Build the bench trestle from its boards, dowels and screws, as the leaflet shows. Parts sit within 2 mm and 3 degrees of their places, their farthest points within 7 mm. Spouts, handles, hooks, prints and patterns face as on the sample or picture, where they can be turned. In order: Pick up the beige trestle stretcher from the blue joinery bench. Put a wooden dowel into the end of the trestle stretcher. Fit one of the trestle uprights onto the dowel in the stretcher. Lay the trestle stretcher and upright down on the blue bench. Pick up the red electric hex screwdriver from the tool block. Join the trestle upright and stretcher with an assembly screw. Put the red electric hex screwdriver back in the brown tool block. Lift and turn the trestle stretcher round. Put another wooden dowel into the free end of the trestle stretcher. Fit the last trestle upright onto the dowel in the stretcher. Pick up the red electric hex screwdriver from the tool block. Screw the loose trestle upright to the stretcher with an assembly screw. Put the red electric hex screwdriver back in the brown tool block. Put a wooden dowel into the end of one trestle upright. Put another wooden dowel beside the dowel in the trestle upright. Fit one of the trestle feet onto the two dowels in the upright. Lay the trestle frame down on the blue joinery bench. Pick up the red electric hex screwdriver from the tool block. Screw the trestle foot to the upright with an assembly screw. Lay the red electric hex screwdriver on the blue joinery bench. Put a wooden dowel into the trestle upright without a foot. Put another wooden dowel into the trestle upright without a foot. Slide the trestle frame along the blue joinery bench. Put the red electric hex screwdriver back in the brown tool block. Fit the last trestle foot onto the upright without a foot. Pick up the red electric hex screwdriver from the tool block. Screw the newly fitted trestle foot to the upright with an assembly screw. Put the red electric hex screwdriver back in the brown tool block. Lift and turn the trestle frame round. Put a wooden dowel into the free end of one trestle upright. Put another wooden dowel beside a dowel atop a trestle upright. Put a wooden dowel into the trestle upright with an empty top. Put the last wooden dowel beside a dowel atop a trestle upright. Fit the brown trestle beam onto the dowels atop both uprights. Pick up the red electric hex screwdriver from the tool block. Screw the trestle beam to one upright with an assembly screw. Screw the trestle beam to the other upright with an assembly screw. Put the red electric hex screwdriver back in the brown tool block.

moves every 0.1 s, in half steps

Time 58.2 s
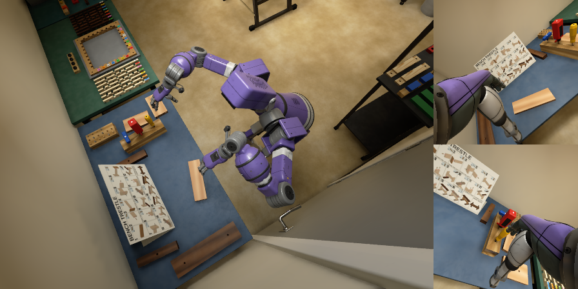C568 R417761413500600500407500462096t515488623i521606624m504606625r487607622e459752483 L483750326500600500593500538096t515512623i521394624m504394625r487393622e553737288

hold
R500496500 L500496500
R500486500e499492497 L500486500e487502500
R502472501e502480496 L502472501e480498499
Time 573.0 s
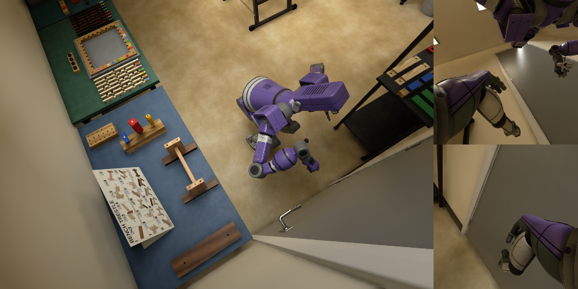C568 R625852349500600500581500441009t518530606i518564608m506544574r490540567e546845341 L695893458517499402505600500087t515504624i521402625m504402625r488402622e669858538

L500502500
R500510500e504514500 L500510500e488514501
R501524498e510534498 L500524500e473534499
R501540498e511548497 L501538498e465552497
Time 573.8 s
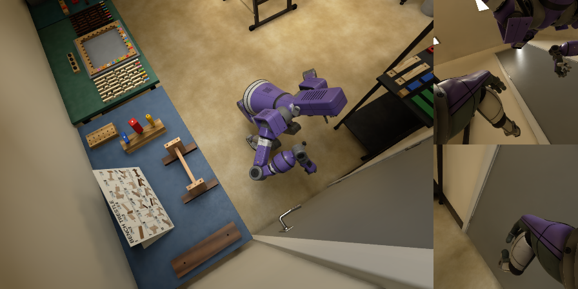C568 R625864349500600500581500441009t518530606i518564608m506544574r490540567e547859341 L696905458517499402505600500087t515504624i521402625m504402625r488402622e660873536

R500510500e502512501 Le484516496
hold
hold
hold
R502502501502498501500
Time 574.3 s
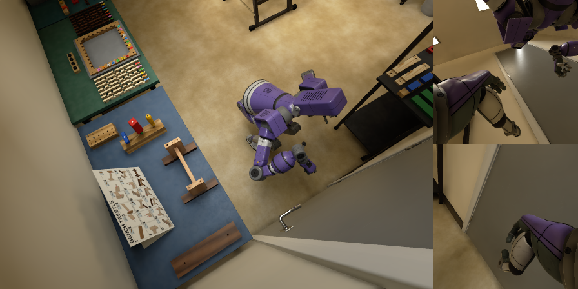C568 R625865349500600500581500441009t518530606i518564608m506544574r490540567e548860341 L695905458517499402505600500087t515504624i521402625m504402625r488402622e658875536

R507508504504494500500
R516520508509488500500
R525532513514478499500
R534544521521472495500
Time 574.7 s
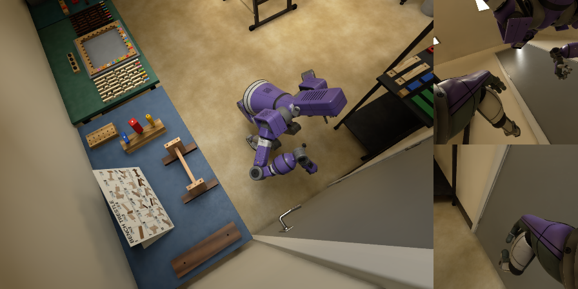C568 R629870351500600508587504452009t518530606i518564608m506544574r490540567e548863342 L695905458517500402505600500087t515504624i521402625m504402625r488402622e658875536

R543554525527466492500
R549564531531462485500
R553570533535464478500
R557578533537468470500e491558543
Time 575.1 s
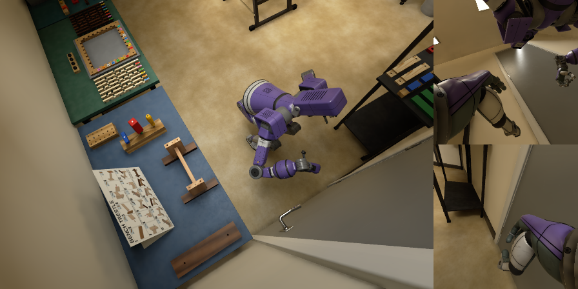C568 R641884359507594533597500477009t518530606i518564608m506544574r490540567e548874348 L695905458517500402505600500087t515504624i521402625m504402625r488402622e658875536

R558584526535476464500e488558548
R554594517533488459500e484564560
R547612509531502455500e479566570
R533626497524518459500e472560578
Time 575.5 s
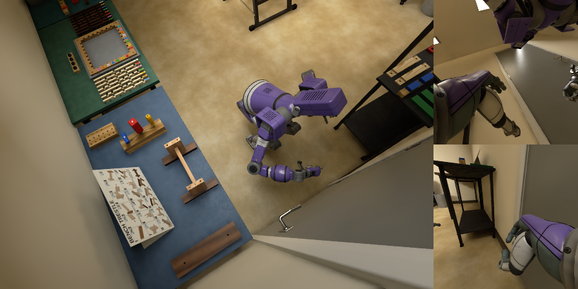C568 R652905363531578554595476480009t518530606i518564608m506544574r490540567e546887360 L695905458517500402505600500087t515504624i521402625m504402625r488402622e658875536

R516648488516534466500e470556586
R492672485508546477500e466550593
R462694487499554493500e465540597
R426712495493558510500e462530597
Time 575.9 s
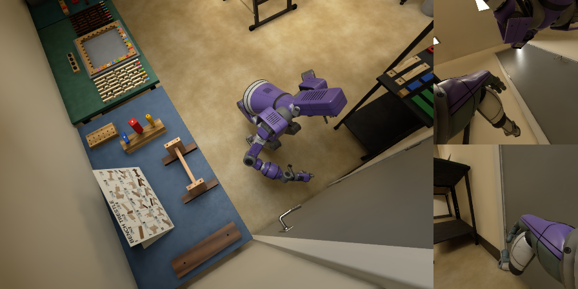C568 R650942360557571542579466449009t518530606i518564608m506544574r490540567e539897379 L695905458517500402505600500087t515504624i521402625m504402625r488402622e658874536

R391720510488556527500e462522597
R360716530485552542500e464512594
R336698549483544550500e467504587
R320674565483534557500e468496578
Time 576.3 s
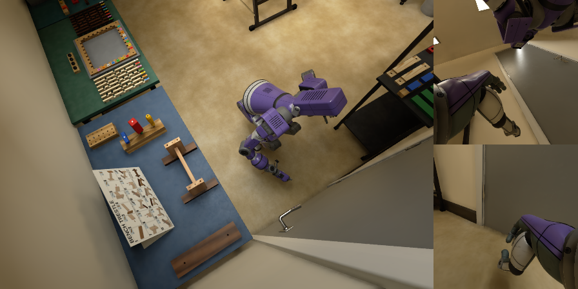C568 R618986366542589515565481427009t518530606i518564608m506544574r490540567e532901400 L695905458517500402505600500087t515504624i521402625m504402625r488402622e658874536

R316648577488526561500e471492564
R328614581491518556500e475490555
R343588578493512551500e480490546
R375558565496506541500e486490535
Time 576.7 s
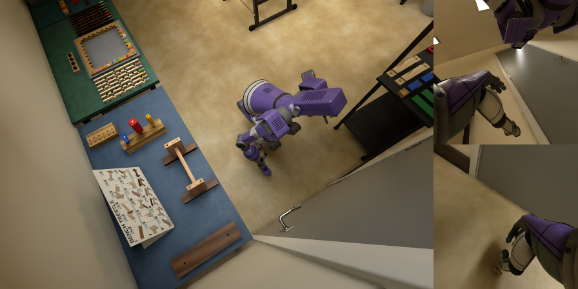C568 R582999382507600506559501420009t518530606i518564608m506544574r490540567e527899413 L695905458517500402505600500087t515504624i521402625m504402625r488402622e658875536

R415534545498504529500
R451518528500502518500
R480508512
hold
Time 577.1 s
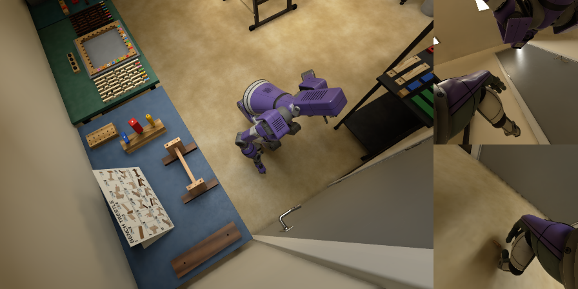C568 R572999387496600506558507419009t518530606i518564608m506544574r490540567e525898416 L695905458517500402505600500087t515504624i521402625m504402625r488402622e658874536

hold
R504502497
R506514492498504499500
R510528490496506498500
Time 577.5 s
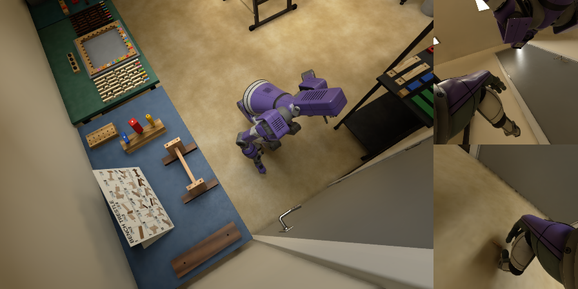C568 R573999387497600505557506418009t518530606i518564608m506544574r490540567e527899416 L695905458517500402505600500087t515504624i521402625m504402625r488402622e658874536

R511534488496508498500
R512536486498508499500
R512536486498508499500
R511534488496506498500
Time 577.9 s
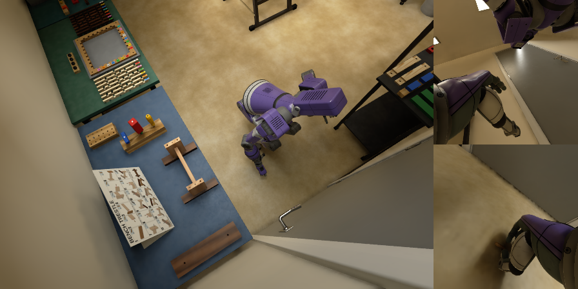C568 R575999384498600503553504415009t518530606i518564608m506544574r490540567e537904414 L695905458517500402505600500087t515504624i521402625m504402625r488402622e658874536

R506528494
R502522496500502500500
R501518498
R501516498
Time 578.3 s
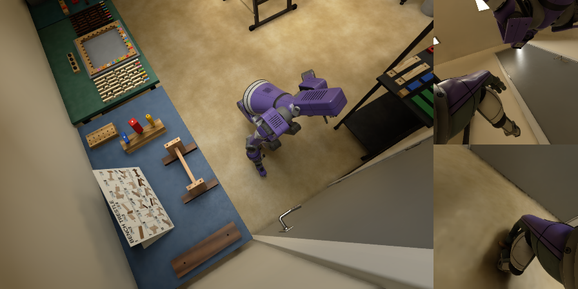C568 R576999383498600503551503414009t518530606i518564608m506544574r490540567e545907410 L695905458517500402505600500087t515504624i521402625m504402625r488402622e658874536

R500510500
hold
hold
hold
R500502500
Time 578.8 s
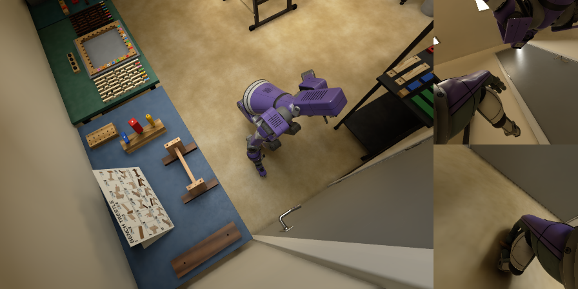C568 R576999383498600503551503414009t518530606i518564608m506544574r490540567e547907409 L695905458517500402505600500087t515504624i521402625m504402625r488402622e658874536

R500504500
hold
hold
hold
Rt500505500i500496501
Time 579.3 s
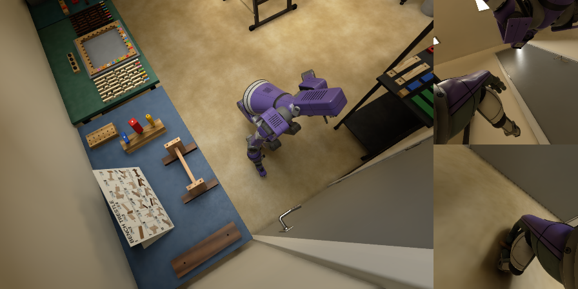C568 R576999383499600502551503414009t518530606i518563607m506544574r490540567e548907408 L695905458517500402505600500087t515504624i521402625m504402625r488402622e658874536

hold
hold
Rt500502500i501496501
Ri501496500
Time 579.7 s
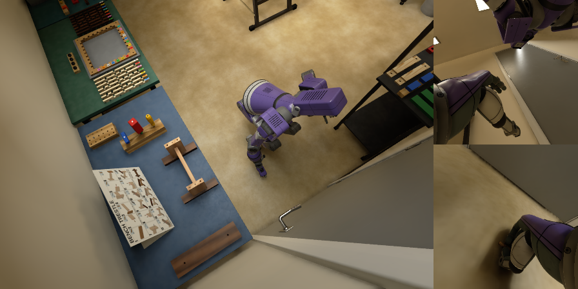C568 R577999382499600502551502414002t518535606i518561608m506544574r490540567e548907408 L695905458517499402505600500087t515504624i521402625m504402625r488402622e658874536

Rt500501500i501495500
Rt500502500i500495500
Rt500502500
Rt500503500i500496500
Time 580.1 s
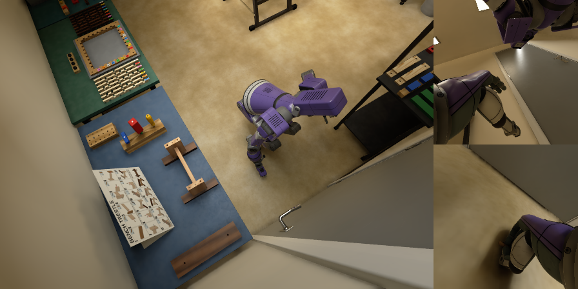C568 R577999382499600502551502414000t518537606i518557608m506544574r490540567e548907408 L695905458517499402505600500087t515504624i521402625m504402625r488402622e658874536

Ri501495500
Rt500502500
Rt500499499i500498499r500500499
Rt500502498i500497498m500500497r500500497
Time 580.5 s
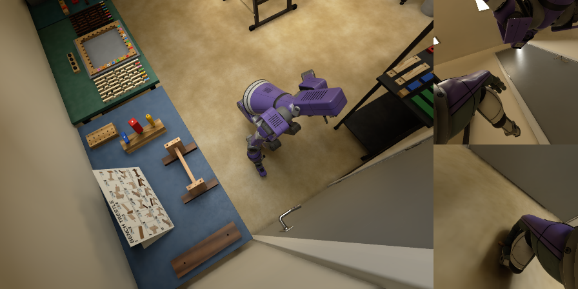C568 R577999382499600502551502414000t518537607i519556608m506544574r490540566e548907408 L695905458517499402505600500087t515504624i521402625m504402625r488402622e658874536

hold
Rt501504498i501496499m500500497r500500497
Rm500500497r500500497
Rt500503499m500500497r500500497
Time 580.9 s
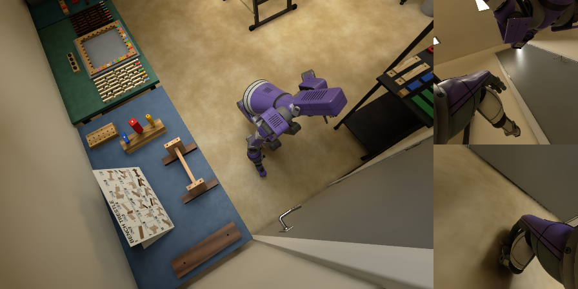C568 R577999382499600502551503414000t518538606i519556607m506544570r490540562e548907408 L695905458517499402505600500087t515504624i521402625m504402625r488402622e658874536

Rm500500497r500500497
Rm500500497r500500497
Rm500500497r500501498
hold
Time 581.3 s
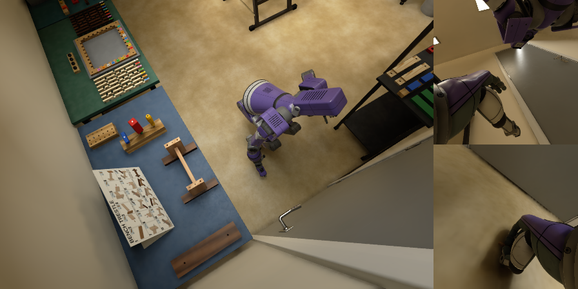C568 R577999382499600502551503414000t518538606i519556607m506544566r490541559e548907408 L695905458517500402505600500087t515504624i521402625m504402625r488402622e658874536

hold
Rm500500499r500501499
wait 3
R499498506
R499490506
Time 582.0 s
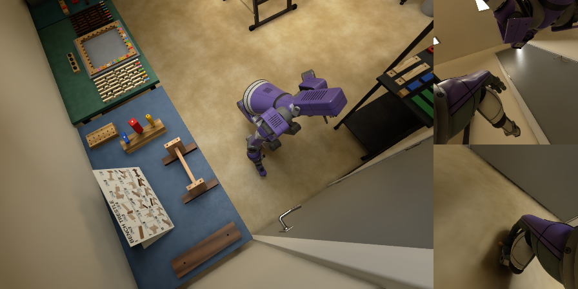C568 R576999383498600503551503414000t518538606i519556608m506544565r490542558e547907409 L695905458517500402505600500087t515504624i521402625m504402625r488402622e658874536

R499486502
R498484499
R501484498
R500482500
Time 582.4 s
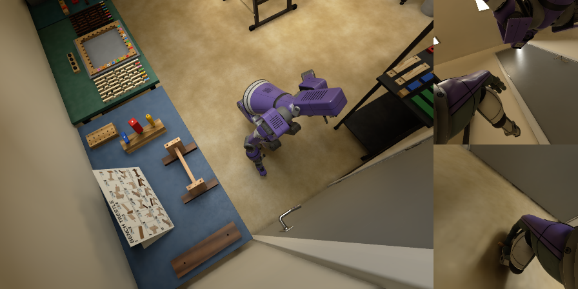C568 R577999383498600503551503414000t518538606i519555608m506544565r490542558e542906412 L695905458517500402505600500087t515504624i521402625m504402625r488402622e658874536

R500480500
R500478500
R500472500
R500466500
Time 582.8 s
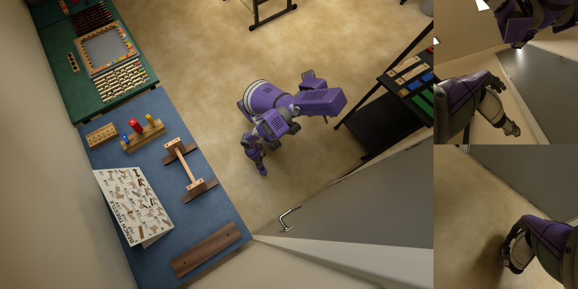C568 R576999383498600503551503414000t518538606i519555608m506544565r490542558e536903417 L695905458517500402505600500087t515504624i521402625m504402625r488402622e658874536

R501464498
R500468500
R500480500
hold
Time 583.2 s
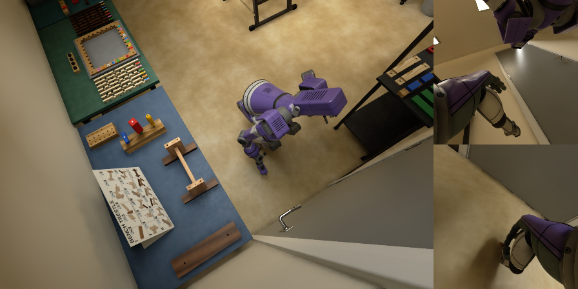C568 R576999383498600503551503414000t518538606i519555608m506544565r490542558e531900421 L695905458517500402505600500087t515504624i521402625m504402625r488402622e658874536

hold
hold
hold
R500496500 L500496500
R500488500e494490494 L500488500e495492502
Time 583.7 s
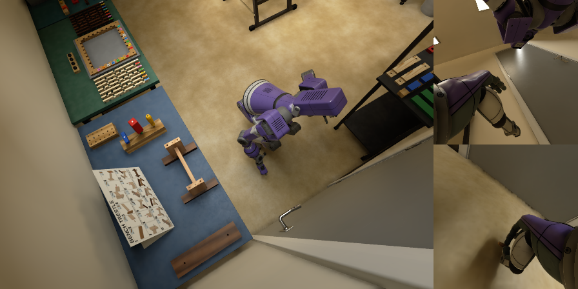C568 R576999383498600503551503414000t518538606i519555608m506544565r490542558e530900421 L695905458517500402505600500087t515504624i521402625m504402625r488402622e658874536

R500480500t501503499i500496497e492482494 L500480500e492486502
R500474500e491478495 L499474502e494480503
R500468500e488474496 L499468502e494476506
R500460500e487466495 L500460500e494468506
